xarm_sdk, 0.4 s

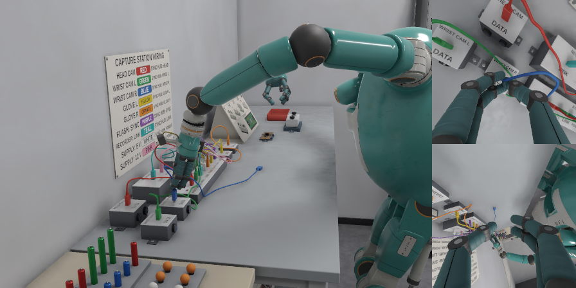R 414 -308 1004, -12 74 -67, -97 7 25, 23, tips 0 -21 145, 12 19 147, -12 19 147. L 608 417 890, 33 -1 -95, 46 -87 16, 0, tips 0 5 145, 12 -6 147, -12 -1 146. Base. Camera 229 1506 1275, 23 -94 -24, -97 -23 -3
right.set_servo_cartesian([414.1, -308.4, 1004.4, 159.7, 44.7, -108.5])
right.set_gripper_position(153)
right.move_thumb(0.0, -20.6, 145.5)
right.move_index(11.5, 19.3, 146.8)
right.move_middle(-11.5, 19.2, 146.7)
left.set_servo_cartesian([608.4, 416.7, 890.4, 170.1, -16.4, 30.6])
left.set_gripper_position(0)
left.move_thumb(0.0, 5.5, 145.4)
left.move_index(11.5, -5.7, 147.0)
left.move_middle(-11.5, -0.8, 145.9)
base.move(0.0, 0.0, 0.0)

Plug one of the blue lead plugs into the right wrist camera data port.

right.set_servo_cartesian([414.7, -308.3, 1004.6, 159.8, 44.7, -108.5])
right.set_gripper_position(152)
right.move_thumb(0.0, -19.9, 144.8)
right.move_index(11.5, 19.1, 146.8)
right.move_middle(-11.5, 19.5, 146.8)
left.set_servo_cartesian([607.2, 416.4, 883.0, 170.2, -16.0, 30.6])
left.move_thumb(0.0, -15.0, 133.7)
left.move_index(11.5, 12.9, 138.2)
left.move_middle(-11.5, 13.0, 138.0)
